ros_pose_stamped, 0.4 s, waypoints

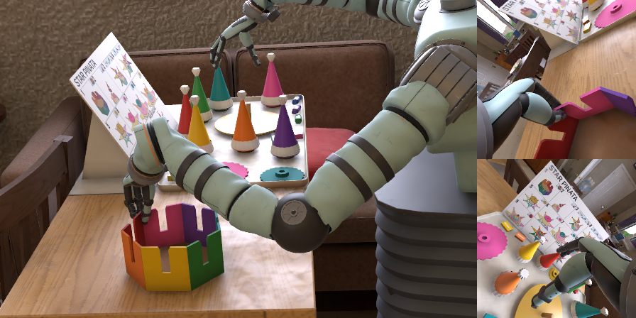R 546 -292 213, 0 0 -100, 98 20 0, 81, tips 13 -10 103, 18 89 104, 3 90 105. L 592 238 73, 1 0 -100, -82 58 0, 0, tips 12 -32 104, 15 -42 105, 4 -41 105. Base. Camera 39 1453 716, 26 -89 -38, -96 -26 -7
right_pose: {position: {x: 0.5460, y: -0.2922, z: 0.2128}, orientation: {x: -0.633, y: -0.774, z: 0.001, w: 0.001}}
right_gripper: {position: 0.0806}
right_thumb: {thumb_x: 0.0127, thumb_y: -0.0104, thumb_z: 0.1033}
right_index: {index_x: 0.0178, index_y: 0.0890, index_z: 0.1043}
right_middle: {middle_x: 0.0034, middle_y: 0.0897, middle_z: 0.1053}
left_pose: {position: {x: 0.5922, y: 0.2379, z: 0.0730}, orientation: {x: -0.460, y: 0.888, z: -0.001, w: 0.003}}
left_gripper: {position: 0.0000}
left_thumb: {thumb_x: 0.0115, thumb_y: -0.0317, thumb_z: 0.1042}
left_index: {index_x: 0.0147, index_y: -0.0424, index_z: 0.1052}
left_middle: {middle_x: 0.0042, middle_y: -0.0415, middle_z: 0.1049}
base: {forward: 0.0000, left: 0.0000, turn_left: 0.000}

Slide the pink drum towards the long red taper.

right_pose: {position: {x: 0.5461, y: -0.2921, z: 0.2128}, orientation: {x: -0.633, y: -0.774, z: 0.001, w: 0.001}}
right_thumb: {thumb_x: 0.0126, thumb_y: -0.0103, thumb_z: 0.1033}
right_middle: {middle_x: 0.0034, middle_y: 0.0896, middle_z: 0.1053}
left_pose: {position: {x: 0.5352, y: 0.1702, z: 0.0729}, orientation: {x: -0.251, y: 0.968, z: -0.003, w: -0.001}}
left_thumb: {thumb_x: 0.0143, thumb_y: -0.0478, thumb_z: 0.0977}
left_index: {index_x: 0.0162, index_y: -0.0310, index_z: 0.1004}
left_middle: {middle_x: 0.0043, middle_y: -0.0363, middle_z: 0.1021}
